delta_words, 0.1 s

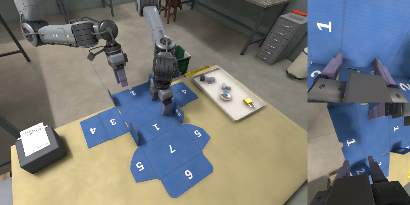R -118 476 517, 21 91 -35, 45 -41 -79, 50. L 49 541 446, 0 100 0, -51 0 86, 81. Base. Camera 555, 3 76 65, 100 -4 0

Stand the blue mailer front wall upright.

R right 13 down 37 away 19 ccw 1 tipleft 1 L left 1 down 9 away 2 tipaway 0 close 1 B500500500
